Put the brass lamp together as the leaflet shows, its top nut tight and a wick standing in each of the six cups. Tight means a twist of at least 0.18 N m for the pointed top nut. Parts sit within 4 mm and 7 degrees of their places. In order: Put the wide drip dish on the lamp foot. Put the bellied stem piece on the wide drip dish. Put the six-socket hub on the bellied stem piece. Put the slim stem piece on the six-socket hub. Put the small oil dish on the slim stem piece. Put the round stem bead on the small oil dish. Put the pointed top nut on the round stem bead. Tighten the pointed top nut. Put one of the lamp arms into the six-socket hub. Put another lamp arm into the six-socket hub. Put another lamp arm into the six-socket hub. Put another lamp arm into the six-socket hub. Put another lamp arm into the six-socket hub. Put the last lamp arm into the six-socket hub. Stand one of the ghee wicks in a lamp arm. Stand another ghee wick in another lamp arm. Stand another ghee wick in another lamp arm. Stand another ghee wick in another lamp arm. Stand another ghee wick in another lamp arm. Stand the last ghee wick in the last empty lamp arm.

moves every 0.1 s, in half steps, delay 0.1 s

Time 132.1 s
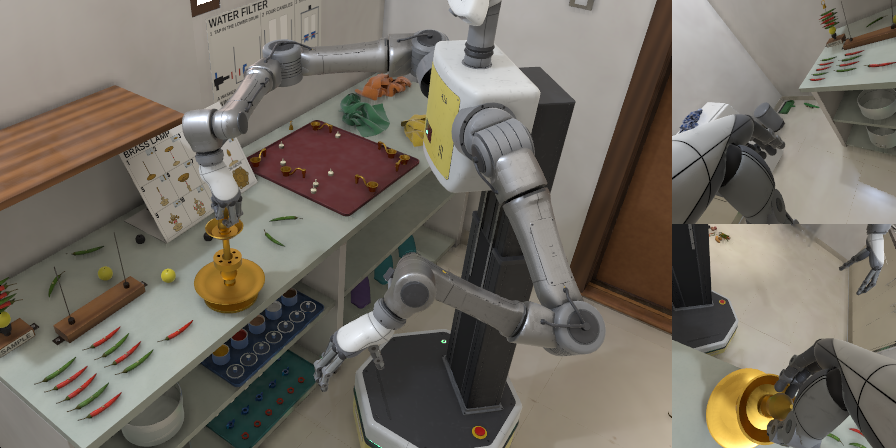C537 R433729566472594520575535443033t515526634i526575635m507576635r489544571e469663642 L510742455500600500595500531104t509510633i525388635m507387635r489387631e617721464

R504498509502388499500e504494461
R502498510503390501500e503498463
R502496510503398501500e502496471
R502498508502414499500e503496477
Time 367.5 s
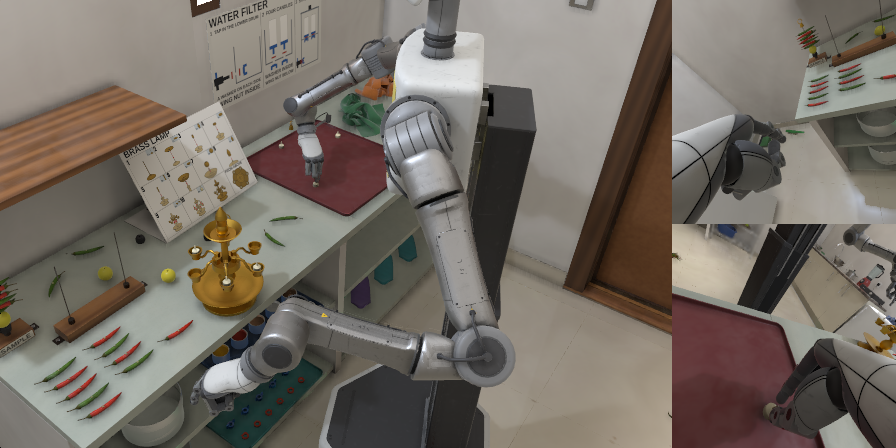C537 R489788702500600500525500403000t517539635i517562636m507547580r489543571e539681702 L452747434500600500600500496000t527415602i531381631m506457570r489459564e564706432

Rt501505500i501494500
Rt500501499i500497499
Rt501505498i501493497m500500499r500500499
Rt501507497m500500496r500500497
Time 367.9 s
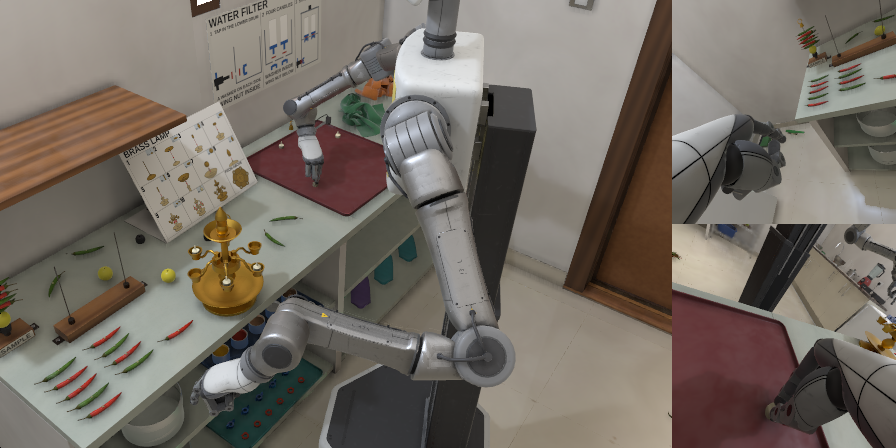C537 R489790702500600500525500403000t517540635i518556636m507547580r489543571e538682701 L452747434500600500600500496000t527415602i531381631m506457570r489459564e564706432

hold
Ri500498499m500500497r500500497
Rt501508498m500500497r500500497
hold
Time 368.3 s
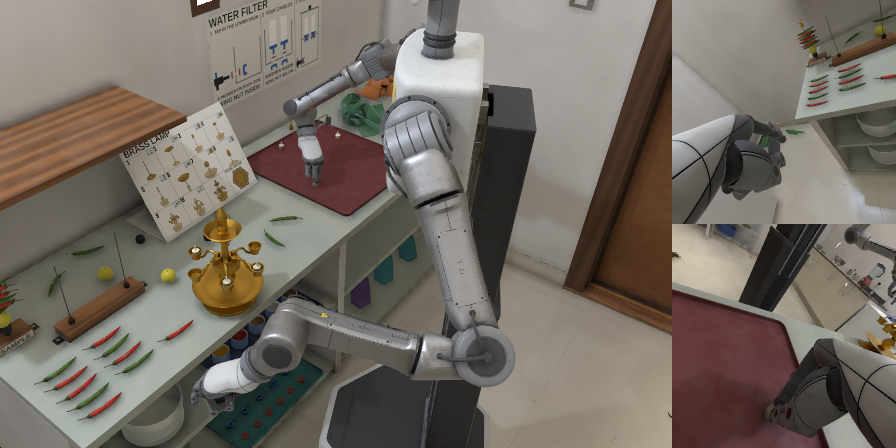C537 R489790702500600500525500403000t517540635i518555635m507547576r489543567e538682701 L452747434500600500600500496000t527415602i531381631m506457570r489459564e564706432

Rm500500497r500501497
hold
hold
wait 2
R501500497
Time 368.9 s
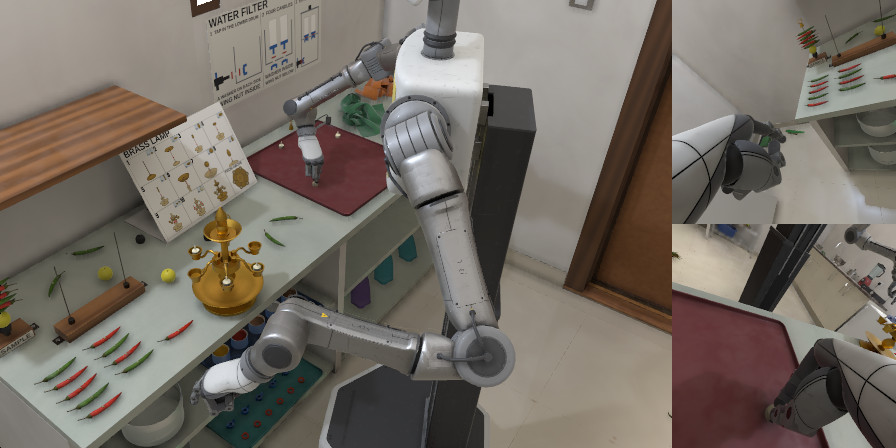C537 R489790702500600500525500403000t517540635i518555635m507547572r489544564e538682701 L452747434500600500600500496000t527415602i531381631m506457570r489459564e564706432

R500500496
hold
hold
hold
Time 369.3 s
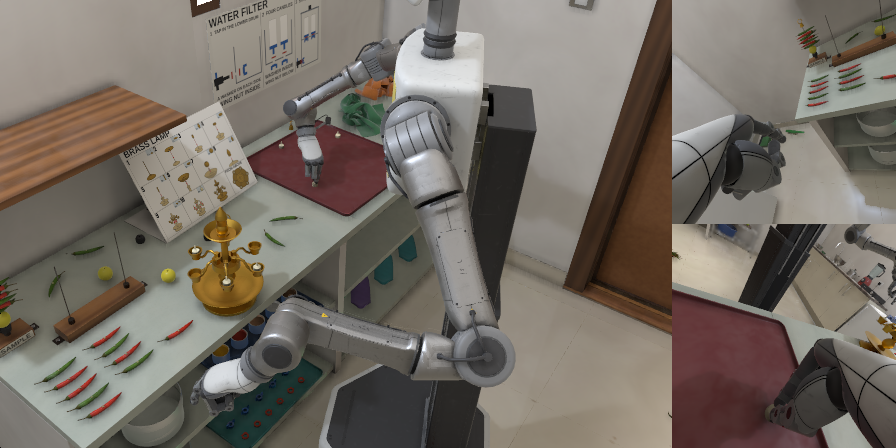C537 R489790701500600500525500403000t517540635i518555635m507547572r489544564e538682701 L452747434500600500600500496000t527415602i531381631m506457570r489459564e564706432

R502474499
R501448493
R499434470
R496434438e522448523
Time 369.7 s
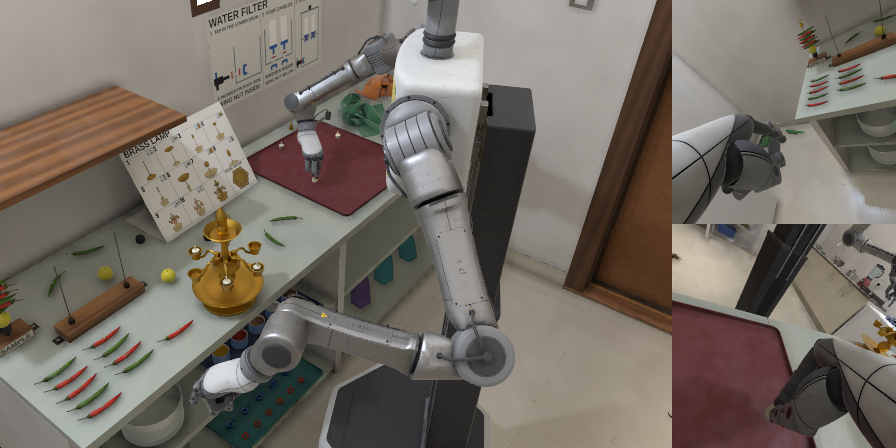C537 R488783700500600500525500403000t517540635i518555635m507547572r489544564e541678703 L452747434500600500600500496000t527415602i531381631m506457570r489459564e564706432

R490448408e511460515
R487464387e505480506
R487472376e496494502
R488474373e488500499
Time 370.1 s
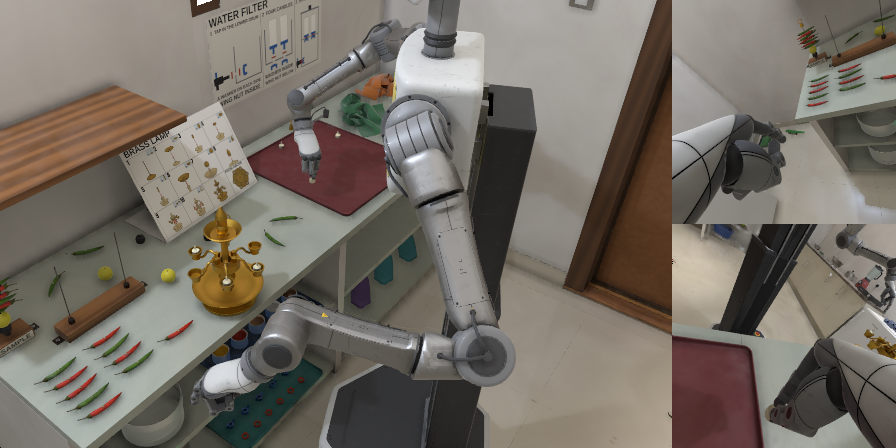C537 R486773679500600501525501403000t517540635i518555635m507547572r489544564e545669707 L452747434500600500600500496000t527415602i531381631m506457570r489459564e564706432

R488474373
R488474373t502509497i500499499m500500499r500501499
R488476373
R487476376
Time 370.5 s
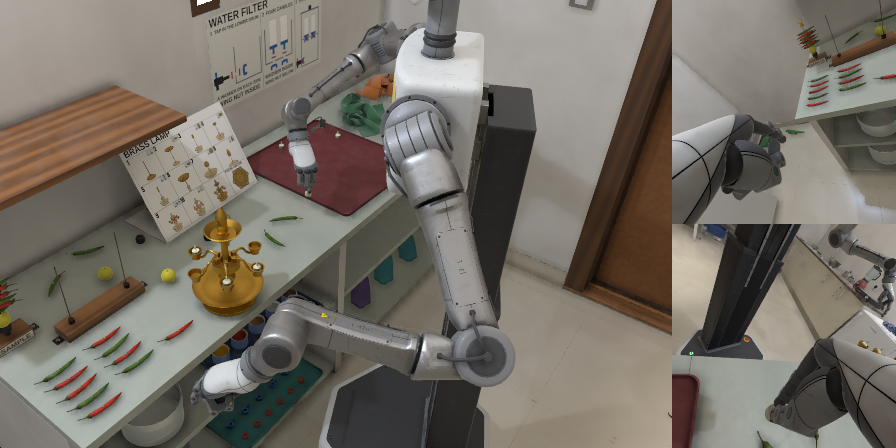C537 R484767651500600501525501403000t517540635i518555635m507547572r489545563e541671706 L452747434500600500600500496000t527415602i531381631m506457570r489459564e564706432

R489476375
R489478375
R487478376
R489480375
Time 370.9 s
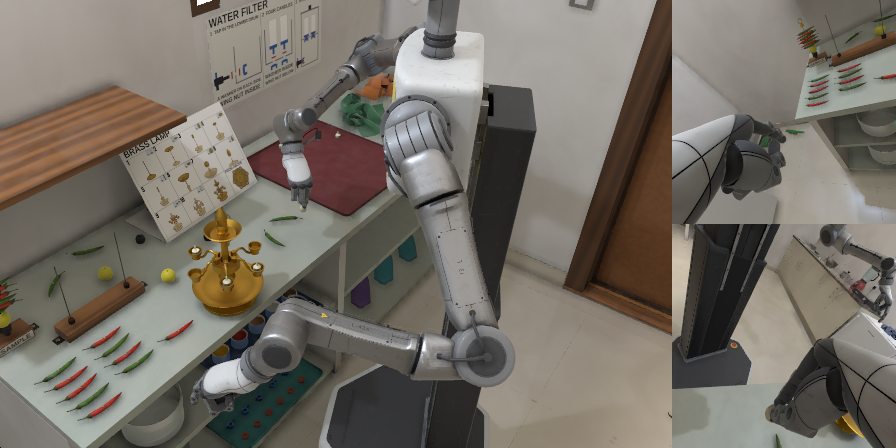C537 R481762623500600501525501403000t517540635i518555635m507547571r489545563e533679701 L452747434500600500600500496000t527415602i531381631m506457570r489459564e564706432

R489480375
R490480377
R487480376
R487482376
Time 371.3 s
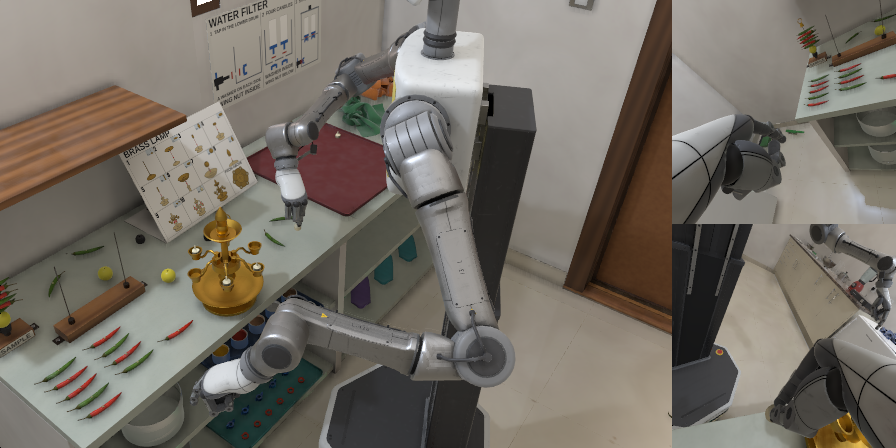C537 R478758595500600501525500403000t517540635i518555635m507547571r489545563e520690690 L452747434500600500600500496000t527415602i531381631m506457570r489459564e564706432

R482482376
R481482377
R480482379501500502500
R475484379
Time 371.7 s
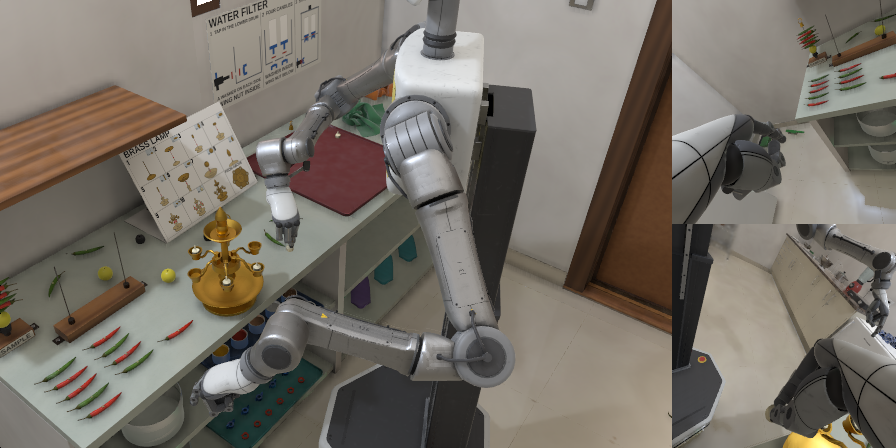C537 R474755568501600501525501403000t517540635i518555635m507547571r489545563e505700671 L452747434500600500600500496000t527415602i531381631m506457570r489459564e564706432

R462484383
R447484390
R431486402
R417488415
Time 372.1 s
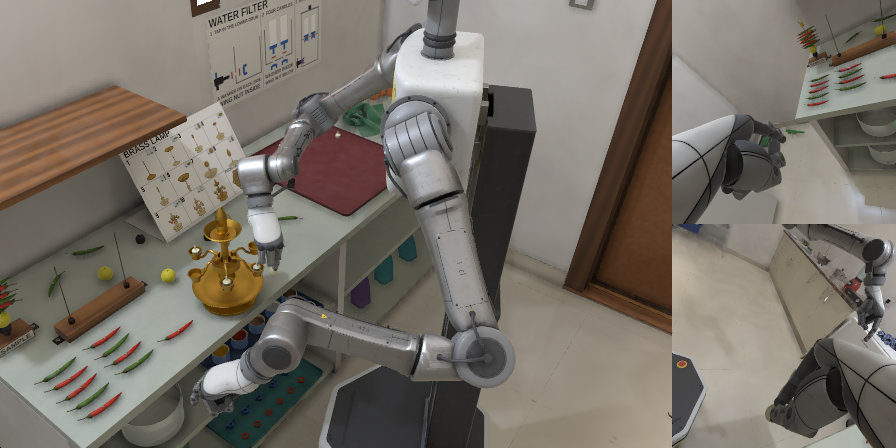C537 R463752542501600502525502403000t517540635i518555635m507547571r489545563e490702648 L452747434500600500600500496000t527415602i531381631m506457570r489459564e564706432

R401488429
R391486445
R382488473
R377490502
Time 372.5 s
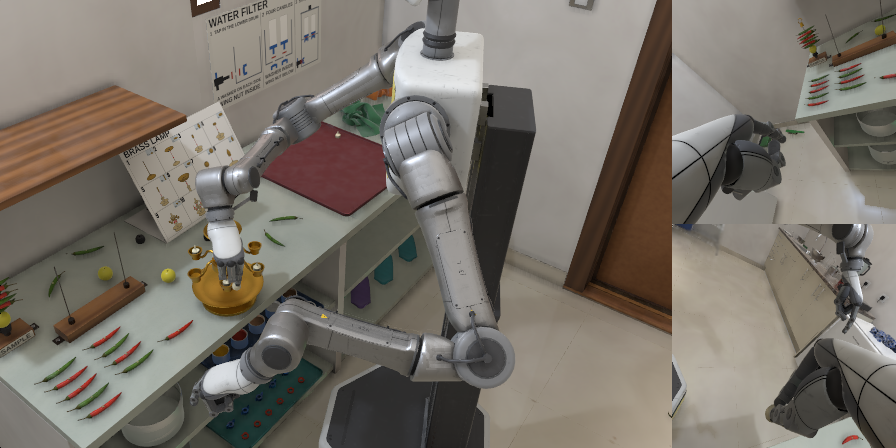C537 R441750527501600502525501403000t517540635i518555635m507547571r489545563e478695626 L452747434500600500600500496000t527415602i531381631m506457570r489459564e564706432

R381490533
R388492558
R407496571
R433500575
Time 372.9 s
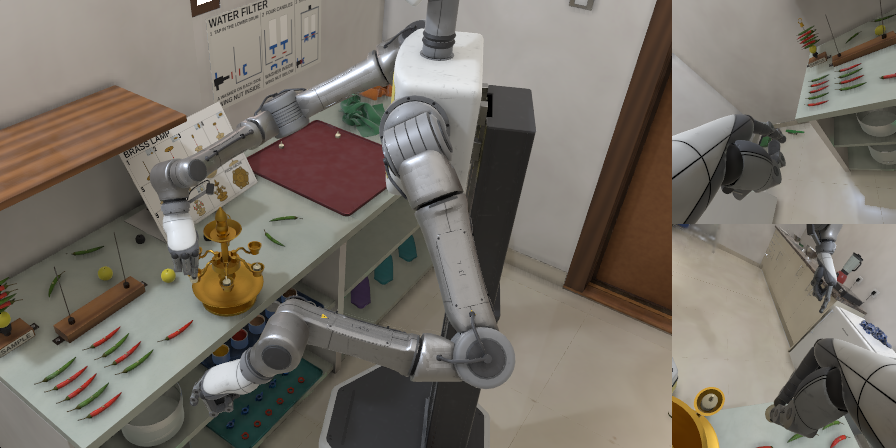C537 R413748536501600501525501403000t517540635i518555635m507547571r489545563e470683614 L452747434500600500600500496000t527415602i531381631m506457570r489459564e564706432

R483508567
R527516554t501507498i500499499r500500501
R535524537t502508498
R522524519
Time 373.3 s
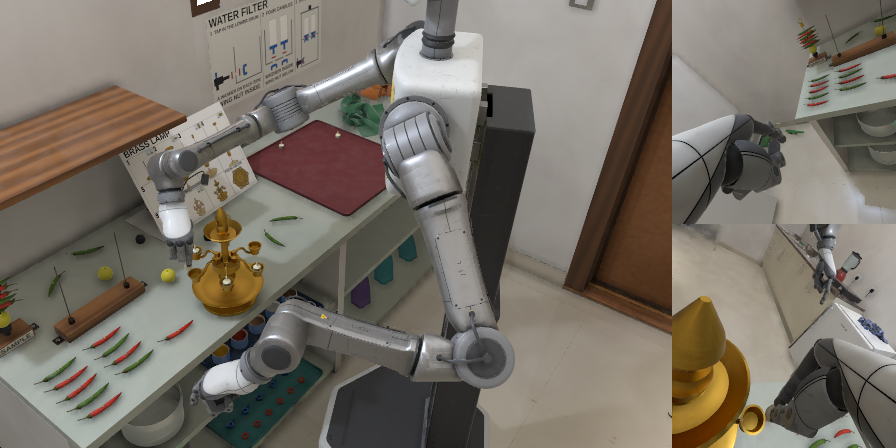C537 R414752548500600501525501403000t517540635i518555635m507547571r489545564e472687624 L452747434500600500600500496000t527415602i531381631m506457570r489459564e565706432

R510516507
R503504501t501507498m500500501
Rr500499501
Rm500500502
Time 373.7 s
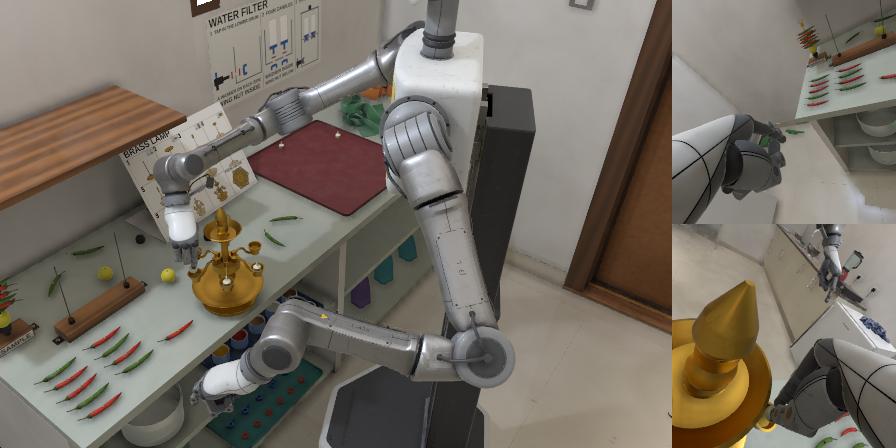C537 R415754548500600501525501403000t517540635i518555635m507547572r489545564e473688624 L452747434500600500600500496000t527415602i531381631m506457570r489459564e565706432

hold
hold
R503498503
R504496505
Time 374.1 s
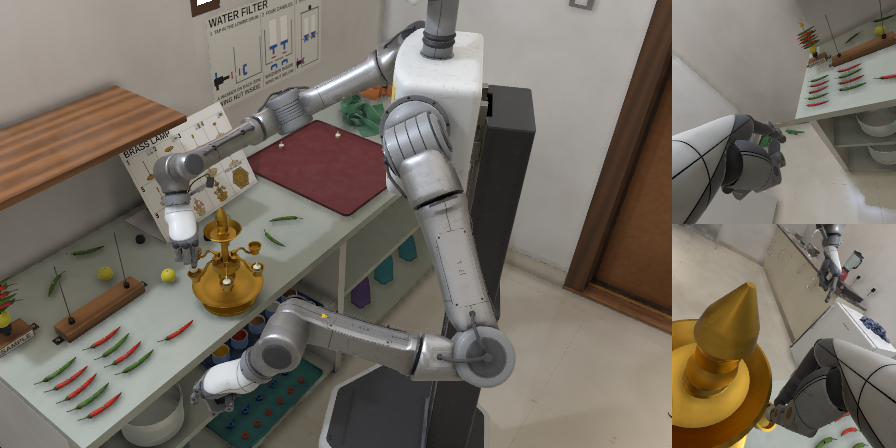C537 R415754548500600501525501403000t517540635i518555635m507547573r489544565e473688624 L452747434500600500600500496000t527415602i531381631m506457570r489459564e565706432

hold
R503498503
hold
hold
R503506501499500498500
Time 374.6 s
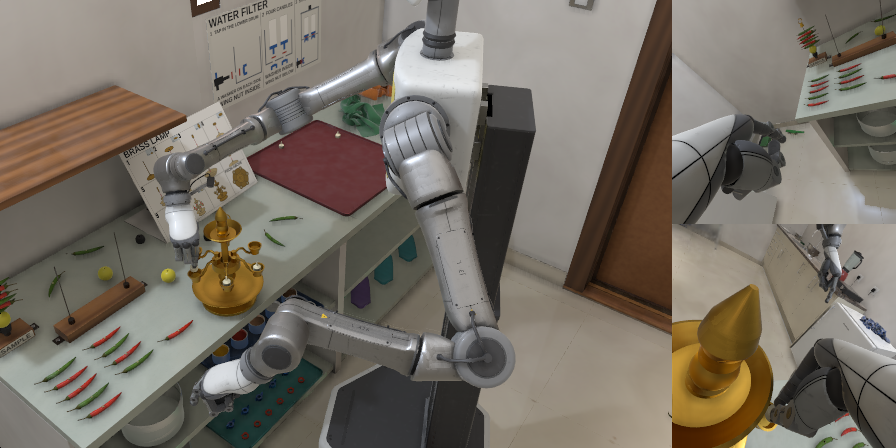C537 R415754549500600501525501403000t517540635i518555635m507547573r489544565e473688625 L452747434500600500600500496000t527415602i531381631m506457570r489459564e565706432

R504512500500500496500
R504514500
R503512501
R503510503
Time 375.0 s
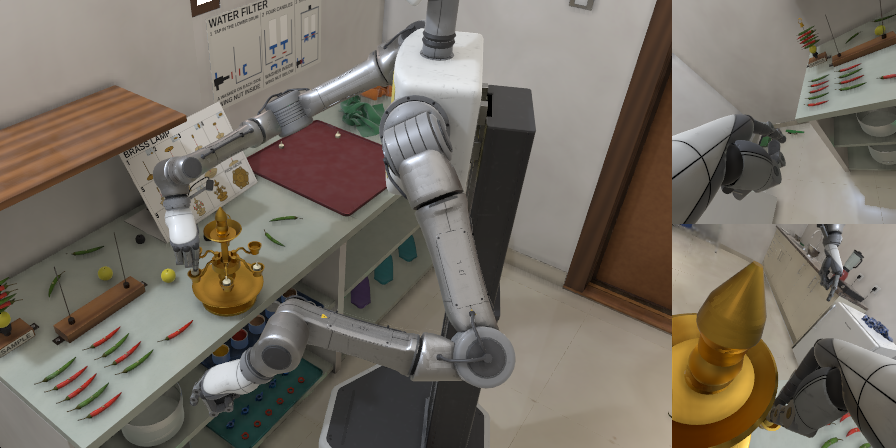C537 R415757548502600501525501403000t517540635i518555635m507547573r489544565e473688622 L452747434500600500600500496000t527415602i531381631m506457570r489459564e565706432

R503508503
hold
R503500501
hold
